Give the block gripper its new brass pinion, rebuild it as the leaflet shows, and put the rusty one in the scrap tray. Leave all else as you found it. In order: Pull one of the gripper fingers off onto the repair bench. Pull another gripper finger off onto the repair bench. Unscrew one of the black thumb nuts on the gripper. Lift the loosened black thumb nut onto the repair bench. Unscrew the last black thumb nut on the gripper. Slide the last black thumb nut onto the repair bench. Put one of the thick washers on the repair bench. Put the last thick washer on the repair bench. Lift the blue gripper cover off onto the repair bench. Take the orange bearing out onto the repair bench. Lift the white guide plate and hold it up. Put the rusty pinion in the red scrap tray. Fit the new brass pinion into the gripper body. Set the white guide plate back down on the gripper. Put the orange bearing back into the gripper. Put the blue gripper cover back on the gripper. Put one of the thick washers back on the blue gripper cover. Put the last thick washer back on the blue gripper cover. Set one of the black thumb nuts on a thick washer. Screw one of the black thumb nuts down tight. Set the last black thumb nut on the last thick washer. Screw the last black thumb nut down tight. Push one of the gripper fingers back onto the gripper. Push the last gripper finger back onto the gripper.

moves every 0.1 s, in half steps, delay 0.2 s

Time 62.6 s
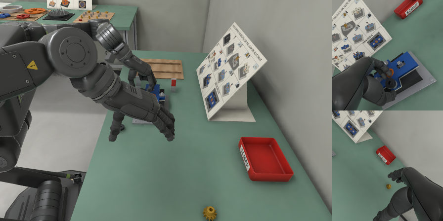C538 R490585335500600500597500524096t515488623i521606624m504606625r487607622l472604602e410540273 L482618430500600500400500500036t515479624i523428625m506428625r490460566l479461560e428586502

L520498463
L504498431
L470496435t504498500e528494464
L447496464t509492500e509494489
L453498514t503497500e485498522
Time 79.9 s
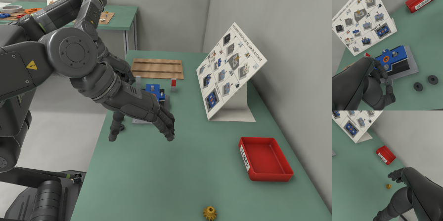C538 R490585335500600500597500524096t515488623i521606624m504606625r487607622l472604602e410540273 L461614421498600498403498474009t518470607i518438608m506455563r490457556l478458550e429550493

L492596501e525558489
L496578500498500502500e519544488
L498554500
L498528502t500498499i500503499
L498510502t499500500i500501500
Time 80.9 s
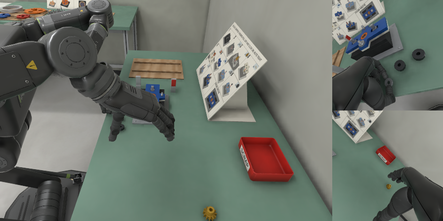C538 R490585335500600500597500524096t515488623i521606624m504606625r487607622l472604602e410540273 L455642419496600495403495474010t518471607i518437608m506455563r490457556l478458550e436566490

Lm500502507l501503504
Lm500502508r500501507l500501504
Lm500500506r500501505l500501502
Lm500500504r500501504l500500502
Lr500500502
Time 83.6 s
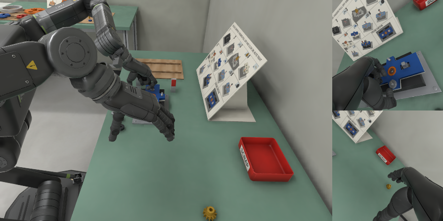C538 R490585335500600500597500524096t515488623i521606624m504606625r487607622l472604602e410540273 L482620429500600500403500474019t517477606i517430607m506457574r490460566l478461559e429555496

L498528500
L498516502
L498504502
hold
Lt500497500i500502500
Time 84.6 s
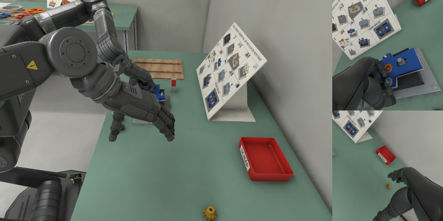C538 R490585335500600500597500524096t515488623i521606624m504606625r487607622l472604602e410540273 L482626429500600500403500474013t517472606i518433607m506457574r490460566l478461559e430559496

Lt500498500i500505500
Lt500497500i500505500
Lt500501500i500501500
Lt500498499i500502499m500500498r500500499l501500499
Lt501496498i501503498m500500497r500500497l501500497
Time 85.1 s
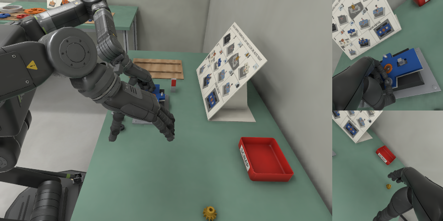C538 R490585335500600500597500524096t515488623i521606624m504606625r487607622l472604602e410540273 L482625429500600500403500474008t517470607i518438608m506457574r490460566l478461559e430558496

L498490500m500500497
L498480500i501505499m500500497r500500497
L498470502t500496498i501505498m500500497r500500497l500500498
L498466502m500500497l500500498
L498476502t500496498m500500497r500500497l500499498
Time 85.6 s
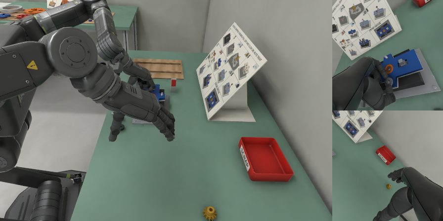C538 R490585335500600500597500524096t515488623i521606624m504606625r487607622l472604602e410540273 L482623429500600500403500475008t518470606i518438608m506457570r490460563l479461556e430558496

hold
L498498500m500500497r500499497l500499498
hold
Lm500500497r500499498l500499498
L490488501498500500500
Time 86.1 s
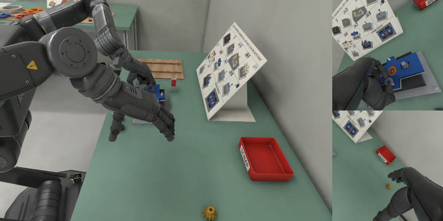C538 R490585335500600500597500524096t515488623i521606624m504606625r487607622l472604602e410540273 L482620429500600500403500474007t518469607i518438608m506457566r490460559l479459553e429556496

L480468502m500499498r500499498
L456460501496500498500e478472515
L424472501e472470521
L405500501496500500500m500499499r499499499l500500499
L412534503
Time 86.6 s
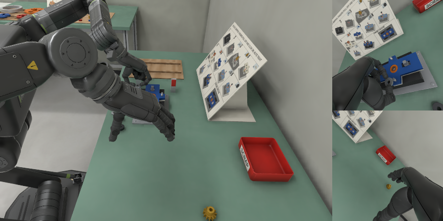C538 R490585335500600500597500524096t515488623i521606624m504606625r487607622l472604602e410540273 L478615429500600499403500474008t518469607i518438608m506456563r490458557l478458552e427553497

L434568502496500502500
L464590502
L486594502496500502500e520554500
L496586500496500500500e518550498
L498566500
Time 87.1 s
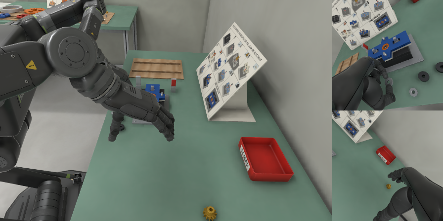C538 R490585335500600500597500524096t515488623i521606624m504606625r487607622l472604602e410540273 L460628429499600496403498474008t518469607i518438608m506455562r490458556l478458551e426558501

L498546502
L498524502t500498499i500503499
L498510502t499500500i500501500
Lt500501500i500499500
Lt500502500i500498500
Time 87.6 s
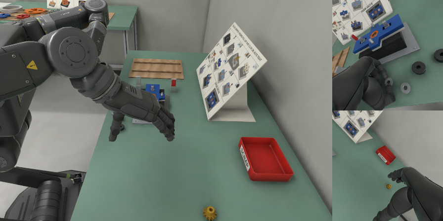C538 R490585335500600500597500524096t515488623i521606624m504606625r487607622l472604602e410540273 L460642429499600494403498474008t518469607i518438608m506455562r490458556l478458551e429567501

Lt500503500i500497500
Lt500504500i500497500
Lt499505500i499494500m500501504r500500503l500501503
Lm500502507r500501503
Lm500502508r500502507l501502506
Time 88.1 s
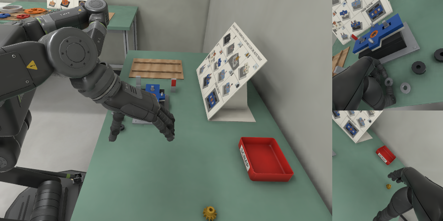C538 R490585335500600500597500524096t515488623i521606624m504606625r487607622l472604602e410540273 L460642429499600494403498474013t518472607i518435608m506455562r490458556l478458551e429568501

Lm500501507l501501503
Lm500500505
Lm500499503r500500502l500500502
Lr500500502
Lr500500502
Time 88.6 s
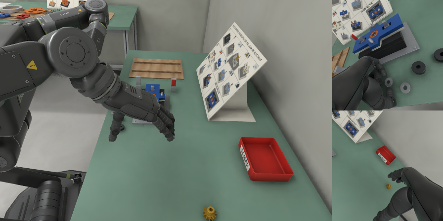C538 R490585335500600500597500524096t515488623i521606624m504606625r487607622l472604602e410540273 L460642429499600494403498474018t517476607i517430608m506457573r490460563l478460556e429568501

Lr500500502l501500502
L498494500
L500472500
L500442502500498500500
L506414501500494500500e486442498
L516398502502488500500e487430492
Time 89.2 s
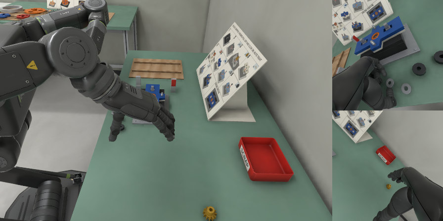C538 R490585335500600500597500524096t515488623i521606624m504606625r487607622l472604602e410540273 L460638429499600494403498474018t517476607i517430608m506456574r490460566l479461559e429567501

L538398499502486500500e490436483
L554412499502486502500
L564442500502486502500
L563472500502486500500
L538492501502490500500
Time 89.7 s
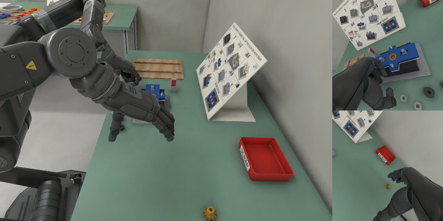C538 R490585335500600500597500524096t515488623i521606624m504606625r487607622l472604602e410540273 L469615429500600496407498464018t517476607i517430608m506456574r490460566l479461559e426552498

L514498502
hold
hold
hold
Lt500501501i499499502
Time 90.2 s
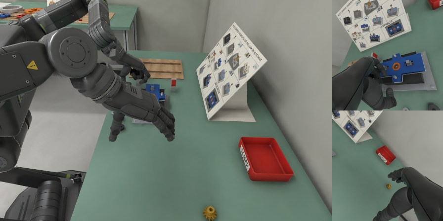C538 R490585335500600500597500524096t515488623i521606624m504606625r487607622l472604602e410540273 L476614429499600497409498459018t517476607i517430608m506456574r490460566l479461559e428551495

Lt501506509i498492510
Lt500518516i497479516
Lt500529515i499472513
Lt501528508i501478506
Lt499519501i501486499
Lt498508499
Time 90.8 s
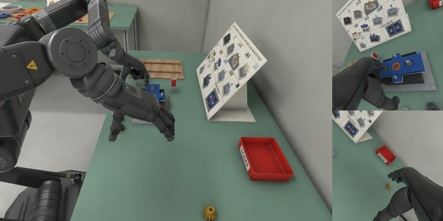C538 R490585335500600500597500524096t515488623i521606624m504606625r487607622l472604602e410540273 L476614429500600497409498459054t517499624i514404625m506456574r490460566l479461559e428551495

hold
hold
L528502501502492500500t499495501i500504500
L560508499504482500500t500489501i500504500
L578512499504478500500t500492501i500502500e534510450
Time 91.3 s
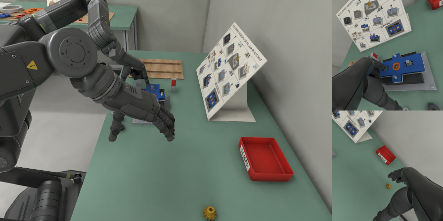C538 R490585335500600500597500524096t515488623i521606624m504606625r487607622l472604602e410540273 L476614429500600497409498459070t516512623i515399625m506456574r490460566l479461559e428551495

L572510497502480500500t500494500i500498499e529508454
L544504501502486500500t500497500i500496498
L516500502i500495498
Lt500496500i500496499
Lt500499500i500493498
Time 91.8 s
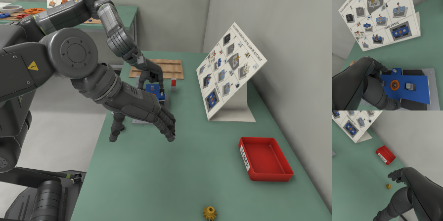C538 R490585335500600500597500524096t515488623i521606624m504606625r487607622l472604602e410540273 L492616428499600500416499445054t515501624i515407627m506456574r490460566l479461559e435554485

Li500496498
Li500497498
hold
Li500497498
Li500496498
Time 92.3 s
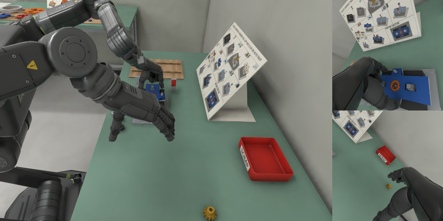C538 R490585335500600500597500524096t515488623i521606624m504606625r487607622l472604602e410540273 L492616428500600500416500445053t515499624i515406627m506456574r490460566l479461559e435554485

L496508500t500499500i500493498
L496520500500500498500t500494501i500497500m500500499r500500499l500500499
L498532502t500501500i500495498m500500501r501500500l500501500
L498536502i500498499m500500501r500500501
L498526502i500501499m500500501r500500501l500500501
Li500503500
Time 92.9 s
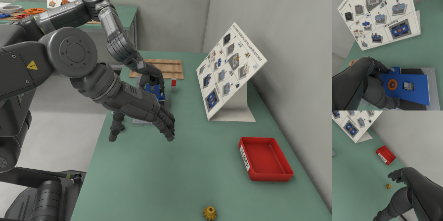C538 R490585335500600500597500524096t515488623i521606624m504606625r487607622l472604602e410540273 L492621429500600500416500445052t516497625i515404626m506456574r490460566l479461559e436556485

Lt500496500r500500499
Lt500499500i499500500
Lt500495500i500504500
Lt500496500i500503500
Li500503500
Lt500501500i500503500r500500501
hold
Lt499501500i500503500
Lt499495500i500502500
L496498500t500490500i500507500m500500497r500500497l501500498
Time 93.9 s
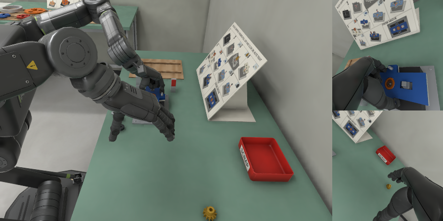C538 R490585335500600500597500524096t515488623i521606624m504606625r487607622l472604602e410540273 L492623429500600500416500445049t515497624i515411626m506456574r490460566l478461560e436558485

Lt500485500i500512500
Lm500500497r500500497l501500497
L498492500t500486500i501514500m500500497r500500497l501500497
L498484502m500500497r500500497
L498476502m500500497r500500497l500500498
L498474502m500500497r500500497l500500498
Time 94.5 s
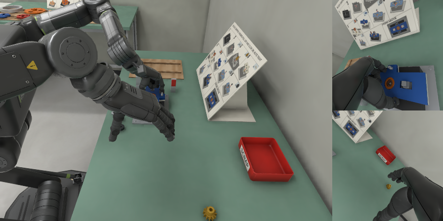C538 R490585335500600500597500524096t515488623i521606624m504606625r487607622l472604602e410540273 L492623428500600500416500445045t515494625i515411626m506456570r490460562l479461556e436558485

L498468500
L498464500m500500497r500499497l500499498e496480497
L498472502e495482495
L498486502m500500497l500499498
hold
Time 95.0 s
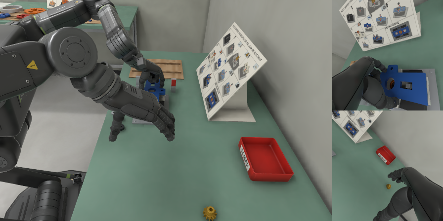C538 R490585335500600500597500524096t515488623i521606624m504606625r487607622l472604602e410540273 L492616428501600500416500445045t515494625i515412626m506456566r490460558l479460553e435555485

Lm500499498r499499499l500499499
hold
L502488502
L512472501t501486500r500498499l500499499
L534462500
L566468500
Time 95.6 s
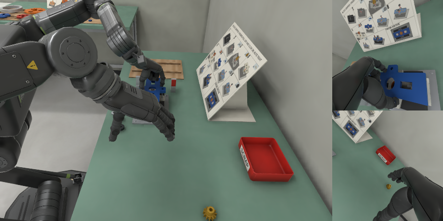C538 R490585335500600500597500524096t515488623i521606624m504606625r487607622l472604602e410540273 L493615429500600500416500445046t515494625i515412626m506455563r490459557l478459551e435553485

L589482501e523508455
L601496500e528518444
L597510500e529528442
L585536502e530540444
L567562502
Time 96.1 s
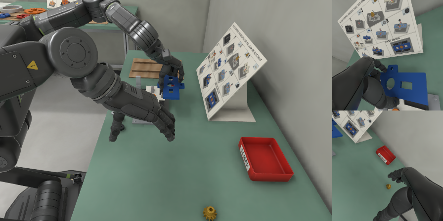C538 R490585335500600500597500524096t515488623i521606624m504606625r487607622l472604602e410540273 L513610428500600500416499445046t515494625i515412626m506455563r490457556l478458551e439554476

L538584501
L514590502
L500584502
L498568502
L496546500e505524493
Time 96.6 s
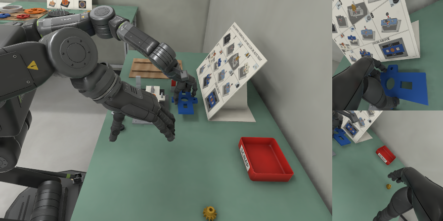C538 R490585335500600500597500524096t515488623i521606624m504606625r487607622l472604602e410540273 L525629428500600500416500445046t515494625i515412626m506455563r490457556l478458551e444567467

L498528500t501492500i500508500e503510492
Lt500499500i500501500
L496502502t500501500i500499500
Lt500501500i500499500
Lt500502500i500499500
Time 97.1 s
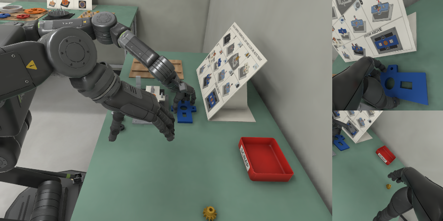C538 R490585335500600500597500524096t515488623i521606624m504606625r487607622l472604602e410540273 L525638428501600500416500445047t515494625i515411626m506455563r490457556l478458551e445572467

Lt500503500i500498500
hold
Lt499503500
hold
Lt499503500
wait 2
Lt500501500
L496500500
L496482500
L496458500
L490428501502498502500t500499500m500500501
L478410503504498503500t500500499m500501505r500501502l500501501
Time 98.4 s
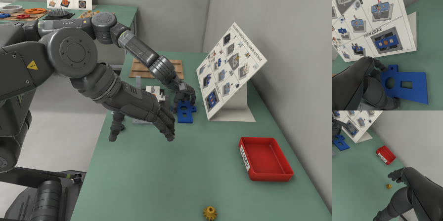C538 R490585335500600500597500524096t515488623i521606624m504606625r487607622l472604602e410540273 L525637428500600500416500445053t515499625i515408626m506455563r490457556l478458551e445572467

L456412501506498503500i500499500m500502507r500502506l501502505e487442512
L436426504506498503500t500501500m500502508r500501504l501503505e483444524
L428450503506498503500m500500506r500503504l501502506e480454531
L434476504505498505500m500499504r500501505l500500503e483470526
L458492503l500500503
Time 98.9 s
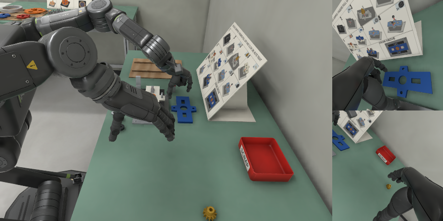C538 R490585335500600500597500524096t515488623i521606624m504606625r487607622l472604602e410540273 L517618428499600504417501444052t515499624i515407626m506457570r490459560l478460555e442560470

L482498502
Lm500500501r500500502
Lr500500501l501500501
hold
Lt500501500
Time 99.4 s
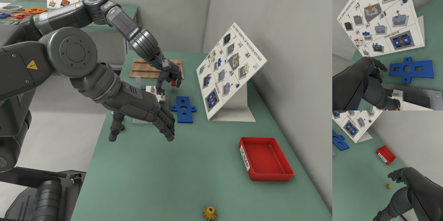C538 R490585335500600500597500524096t515488623i521606624m504606625r487607622l472604602e410539273 L508615429496600506418500443053t515499625i515407626m506456574r490460565l478461559e440556474

Lt500503500i500497500
Lt500507500i500493500
Lt500510499i500490499
Lt500509498i500491498
hold
Lt500503499
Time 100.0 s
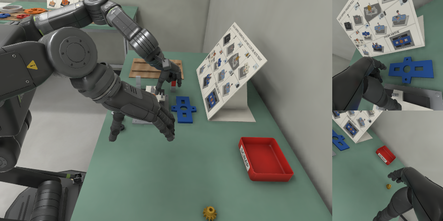C538 R490585335500600500597500524096t515488623i521606624m504606625r487607622l472604602e410539273 L508615429496600506418500443066t515508624i515398625m506456574r490460566l479461559e440556474

hold
hold
L478498501502500502500t500490501i500504501
L456498501504498503500t500484502i500510502
L432502504506498503500t500485499i500511501
L422508505506498503500t500488493i500513497
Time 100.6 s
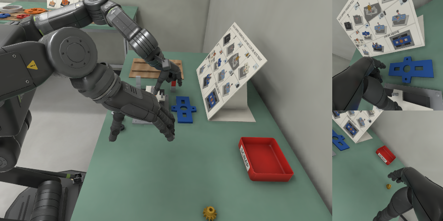C538 R490585335500600500597500524096t515488623i521606624m504606625r487607622l472604602e410539273 L508615429496600506418500443072t515512623i515394624m506456574r490460566l479461559e440556474

L436522504506498503500t500489486i500512492
L462530501505498505500t501490485i501513485e502502498
L482524500t501491489i501511486
Li501509490
Li500503497
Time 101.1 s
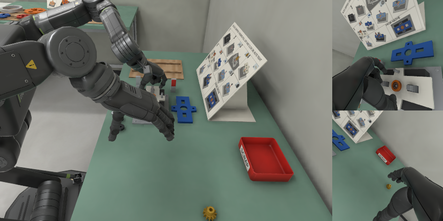C538 R490585335500600500597500524096t515488623i521606624m504606625r487607622l472604602e410540273 L492619430493599511419501442036t516487612i515417617m506456574r490460566l479461559e438554478

Lt500498499i500502499
Lt500497499i500502499m500500499
L498504502t500499500i500501500m499500500
L500516504t500498499i500503499m500500499r500500499l500500499
L500528504t501500500i500500501m500500501r500499500l500501500
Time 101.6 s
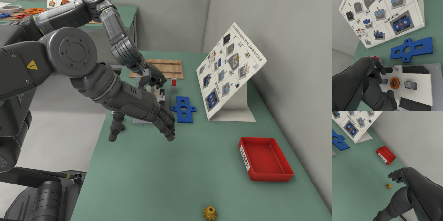C538 R490585335500600500597500524096t515488623i521606624m504606625r487607622l472604602e410540273 L491620429492599511419500442025t516481606i516426607m506456574r490460566l479461559e438554478

L498534502i500499500r500500501l500500501
L498528500t500501500r500500501l500500501
hold
L498500502
Lt500498500i500502500
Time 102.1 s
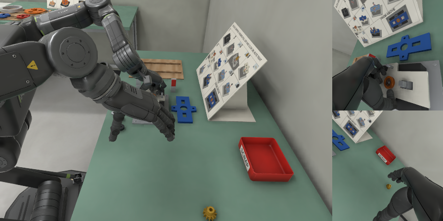C538 R490585335500600500597500524096t515488623i521606624m504606625r487607622l472604602e410540273 L492627430491599511419500442024t517480606i516426608m506456575r490460567l479461560e439558478

Lt500496500i500504500
hold
Lt500496500i500504500
Li500504501
Lt500502501i500504501
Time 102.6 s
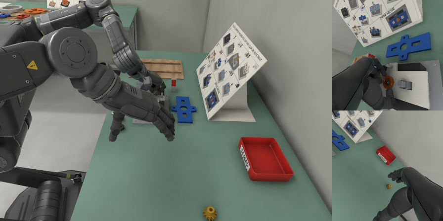C538 R490585335500600500597500524096t515488623i521606624m504606625r487607622l472604602e410540273 L492627430492599511419500442019t517477606i517430607m506456575r490460567l479461560e439558478

Lt500503500i500504500
Li501505500
Li501505500
Li500505500
Lt500498500i500501500r500500499
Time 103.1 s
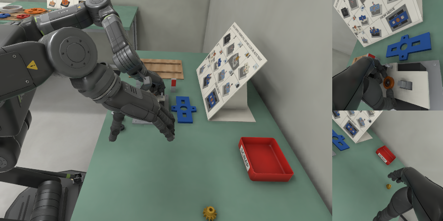C538 R490585335500600500597500524096t515488623i521606624m504606625r487607622l472604602e410540273 L492627430492599511419500442018t516479606i518435607m506456575r490460567l479461560e439558478

Lt500496499i500502499m500500498r500500498l500500498
Lt501493499i501504498m500500497r500500497l501500497
Lt501496499i501503498m500500497r500500497
Lt500500499i500502499m500500497r500500497l501499497
L498492502m500500497r500500497
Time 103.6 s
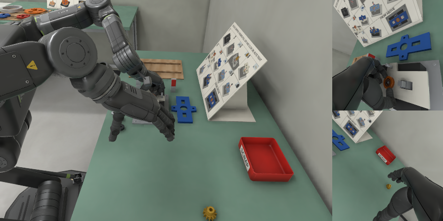C538 R490585335500600500597500524096t515488623i521606624m504606625r487607622l472604602e410540273 L492627430492599511419500442015t517476606i518436608m506456572r490460564l479461558e439558478

L498486502m500500497r500500497l500500498
L498480502m500500497r500499498l500499498
L498482500t500498500i501503499
L498486500
hold
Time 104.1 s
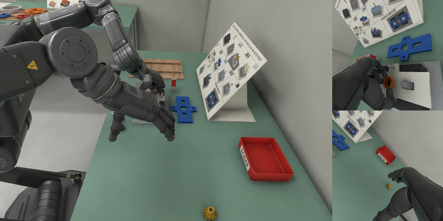C538 R490585335500600500597500524096t515488623i521606624m504606625r487607622l472604602e410540273 L492625430492599511419500442016t517477606i518436607m506456568r490459560l479460554e439558478

hold
hold
L491476505
L479452513
L453446528e472458532
L427458543e460460553
